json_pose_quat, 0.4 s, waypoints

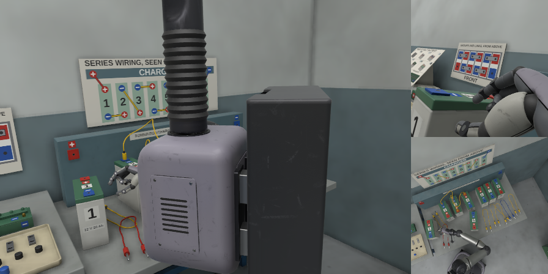R 413 -280 164, 61 61 -51, 74 -20 64, 17, tips 13 18 105, 13 60 105, 5 37 62, -8 34 55. Base. Camera -119 422 503, 31 -92 -22, -95 -31 -4
{"arm": {"position": [0.413, -0.280, 0.164], "rotation": [0.013, 0.595, 0.633, 0.496], "gripper": 0.017, "thumb": [0.013, 0.018, 0.105], "index": [0.013, 0.060, 0.105], "middle": [0.005, 0.037, 0.062], "ring": [-0.008, 0.034, 0.055]}, "base": [0.000, 0.000, 0.000]}

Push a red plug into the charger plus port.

{"arm": {"position": [0.411, -0.299, 0.128], "rotation": [-0.021, 0.822, 0.430, 0.372], "thumb": [0.013, 0.018, 0.104]}}
